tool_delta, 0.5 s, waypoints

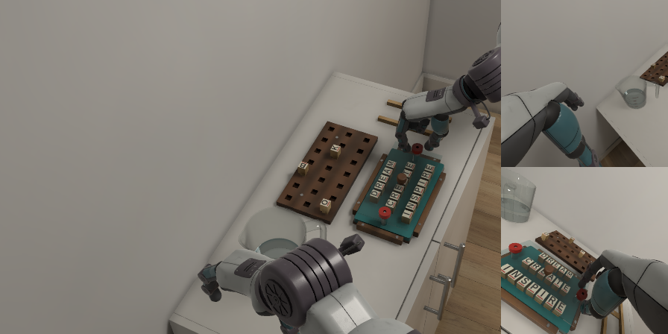R 262 1170 1053, -5 100 0, -92 -5 40, 11, tips 11 36 154, 34 79 155, 9 56 86. L -77 935 527, -1 100 -1, 76 0 -65, 119, tips 22 14 152, 30 -130 154, 6 -130 154. Camera 1242, -7 75 65, 100 9 0

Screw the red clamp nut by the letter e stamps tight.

R500500500500500500489t503517499i500483497m500500500 L500500500500501500500
